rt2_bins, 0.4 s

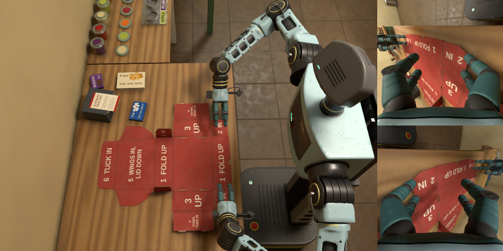R 345 -166 916, -1 74 -67, -1 67 74, 82, tips 18 -52 130, 19 46 131, -19 46 131, -19 -52 130. L 341 154 917, 0 -74 -68, 0 68 -74, 83, tips 19 52 130, 19 -47 132, -19 -47 132, -19 52 130. Base. Camera 439 514 2184, 2 -46 -89, -100 0 -3

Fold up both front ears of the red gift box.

0 127 143 159 171 130 128 111 128 133 128 128 121 128 128 121 128 128 136 128 127 113 158 85 128 128 110 128 122 128 128 136 128 128 136 128 128 120 128 128 128 128
